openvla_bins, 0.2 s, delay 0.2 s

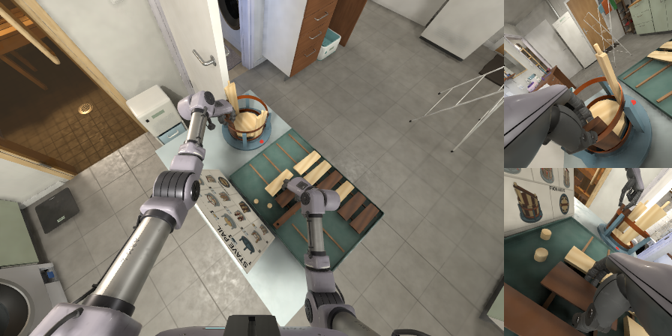R 183 118 844, 0 36 93, -65 -71 27, 57, tips 15 11 124, 24 83 126, 5 82 125, -11 40 66, -27 37 59. L -104 -214 826, 11 29 95, -74 66 -11, 10, tips 15 -33 124, 21 -58 126, 5 -58 125, -12 -43 56, -28 -40 50. Base. Head 0 69. Camera 856, 0 -36 -93

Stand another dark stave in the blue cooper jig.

128 128 128 128 128 128 133 128 133 128 128 124 128 128 123 128 128 128 128 128 128 128 128 128 127 128 128 128 0 127 136 130 129 124 129 128 124 129 128 128 128 128 128 128 128 128 128 128 128
